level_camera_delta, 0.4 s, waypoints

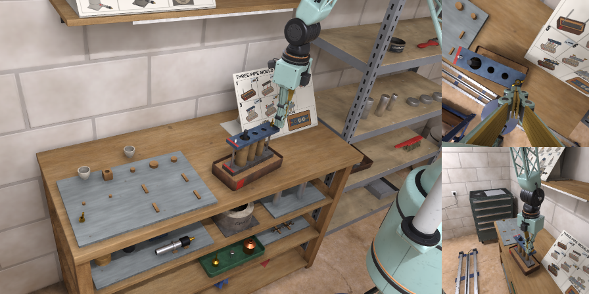R 300 740 1187, 0 100 0, 55 0 83, 0. Camera 947, 7 59 80, 99 -11 0

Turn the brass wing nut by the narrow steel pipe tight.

R493500491499500499500
